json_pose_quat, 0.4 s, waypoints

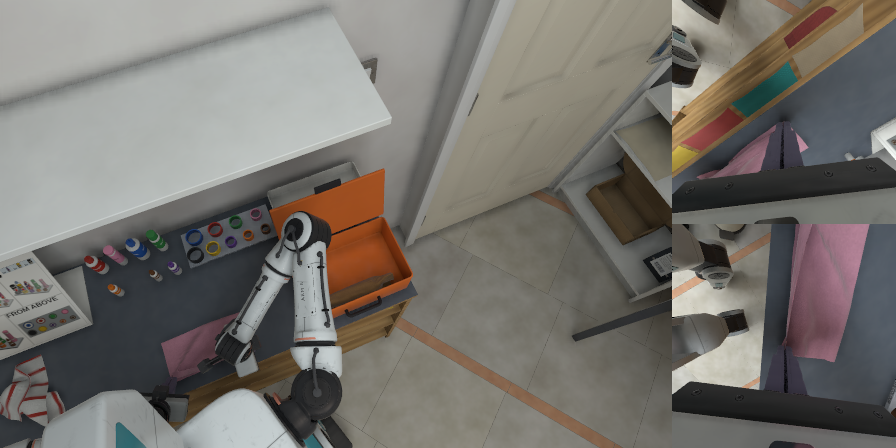R 281 -172 29, 13 -5 -99, 93 -33 14, 2. L 345 42 28, 45 -16 -88, 66 72 20, 2. Base. Camera -14 -242 1281, 31 -26 -91, -65 -76 -1
{"right": {"position": [0.281, -0.172, 0.029], "rotation": [0.058, 0.815, 0.576, 0.040], "gripper": 0.002}, "left": {"position": [0.345, 0.042, 0.028], "rotation": [0.244, 0.373, 0.895, 0.013], "gripper": 0.002}, "base": [0.000, 0.000, 0.000]}

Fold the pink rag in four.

{"right": {"position": [0.278, -0.171, 0.029], "rotation": [0.056, 0.815, 0.576, 0.038], "gripper": 0.017}, "left": {"position": [0.342, 0.043, 0.028], "rotation": [0.243, 0.373, 0.895, 0.013], "gripper": 0.012}}
